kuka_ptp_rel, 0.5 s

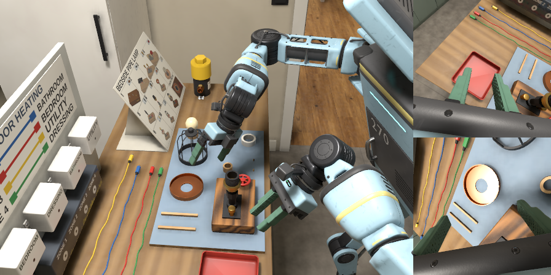R joints 108 37 -91 104 62 -75 -46, 573 -148 136, 48 4 -88, -78 -45 -44, 110. L joints 108 44 -79 129 -130 96 84, 506 177 240, 70 7 -71, 9 -100 0, 35. Torso joints 463. Base. Camera 680 700 927, -10 -76 -64, -99 16 -4

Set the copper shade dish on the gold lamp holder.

R: PTP_REL {A1 0.78, A2 -1.40, A3 -13.74, A4 -3.73, A5 -13.76, A6 14.65, A7 -45.24}
